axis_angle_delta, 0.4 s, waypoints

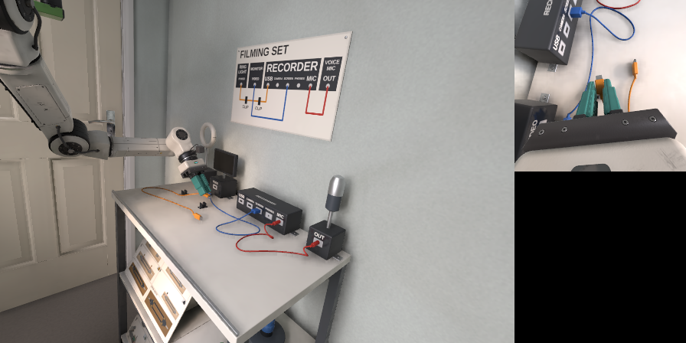R 827 11 68, 19 -62 -76, -96 -29 0, 16. Base. Camera 354 -712 383, 69 68 -25, 72 -69 12

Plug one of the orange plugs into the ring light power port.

position: 1.5 8.5 1.2; rotation: 0.00 0.00 1.00 25.6; gripper: 0.8
base: 0.0 0.0 0.0
